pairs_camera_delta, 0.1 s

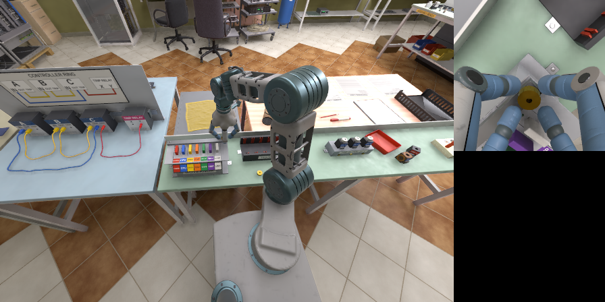R -12 -71 764, 0 59 81, 7 80 -59, 34, tips 0 -26 157, 27 0 157, 0 27 158, -27 0 157. Base. Camera 738, 0 -59 -81

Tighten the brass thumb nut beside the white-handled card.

position x=+0 y=+1 z=+1 rotation rx=+0.0 ry=-10.1 rz=-13.7 grip=-10 thumb thumb_x=+0 thumb_y=+4 thumb_z=+1 index index_x=-4 index_y=+0 index_z=+0 middle middle_x=+0 middle_y=-6 middle_z=+0 ring ring_x=+5 ring_y=+0 ring_z=+0 | base forward=+0 left=+0 turn_left=+0.0
